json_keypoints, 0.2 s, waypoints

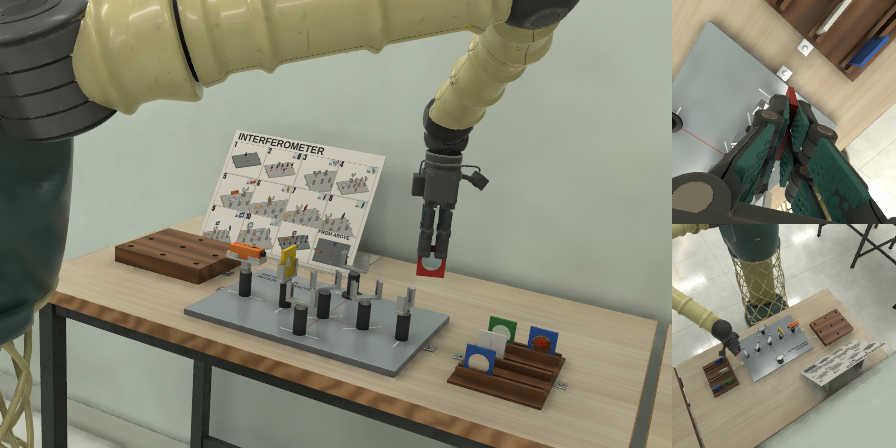R 767 -286 189, 0 -1 -100, -80 -60 0, 5. Base. Camera -357 -964 590, 75 60 -28, 64 -76 9
{"arm": {"points": [766.4, -285.5, 308.8, 776.9, -278.8, 188.8, 756.7, -293.7, 188.9]}, "base": [0.0, 0.0, 0.000]}

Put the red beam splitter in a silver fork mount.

{"arm": {"points": [749.4, -227.7, 309.1, 757.0, -221.0, 189.1, 742.5, -234.7, 189.1]}}
